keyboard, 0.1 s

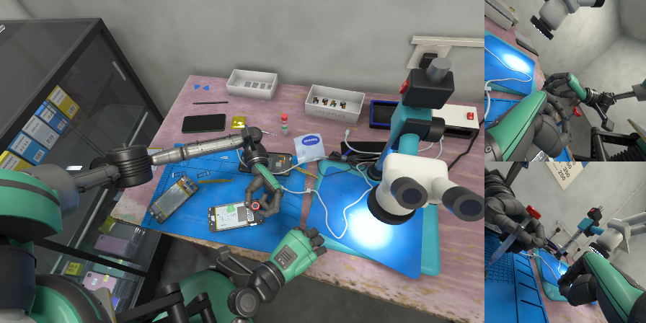R 61 644 171, 49 79 37, 56 -61 56, 0, tips 13 40 123, 21 48 125, 4 50 125, -12 51 122, -28 53 109. L -60 613 219, -46 15 -88, -89 -2 46, 0, tips 19 -38 106, 19 -54 107, 7 -45 63, -10 -43 56, -22 -41 51. Camera 694, -13 84 52, 99 15 0

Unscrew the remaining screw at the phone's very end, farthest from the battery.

L> d1 r2
